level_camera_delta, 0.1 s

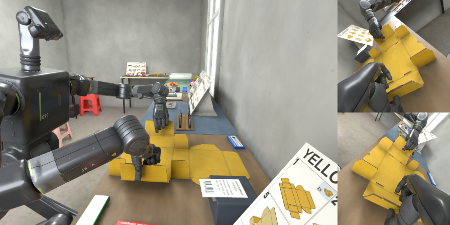R -82 365 558, 1 100 9, 19 -9 98, 26, tips 17 19 107, 16 75 107, 6 44 75, -10 40 66, -21 39 60. L -55 363 906, 0 100 -9, -2 9 100, 25, tips 17 -19 106, 16 -75 107, 6 -44 75, -10 -40 66, -21 -39 60. Base. Camera 421, 0 28 96, 100 0 0

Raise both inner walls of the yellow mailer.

R501481522484500503499t500501499i500499500m500500500r500500499l500500499 L499480478516500501499t500499499i500500500m500500500r500500500l501500500 B500500500
